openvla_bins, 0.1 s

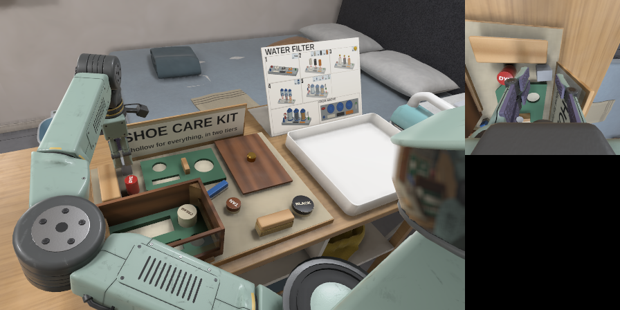R -297 -5 772, -12 66 74, -44 -71 56, 48. Base. Camera 1458, 6 -76 -65

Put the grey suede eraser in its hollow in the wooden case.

128 128 128 128 128 128 92 128 128 128
